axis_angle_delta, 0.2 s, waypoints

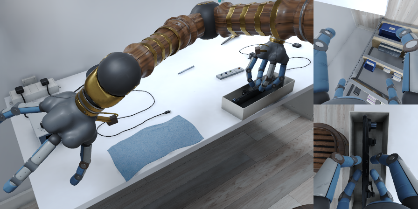R 547 -31 79, -2 34 -94, 75 -61 -24, 39, tips 0 -30 179, 29 0 179, 0 30 179, -30 0 179. L 451 835 281, 41 65 -64, -47 -46 -76, 195, tips 0 110 179, 110 0 179, 0 -110 179, -110 0 179. Camera -112 824 712, 72 -39 -57, -53 -85 -8

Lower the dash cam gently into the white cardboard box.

right position: 0.5 0.2 6.6; rotation: 0.15 -0.97 -0.19 10.5; gripper: 3.9; thumb: 0.0 0.1 0.0; index: 0.0 0.1 0.0; middle: 0.0 0.0 0.0; ring: 0.0 0.0 0.0
left position: 0.0 0.1 0.0; rotation: -0.98 0.00 -0.20 0.1
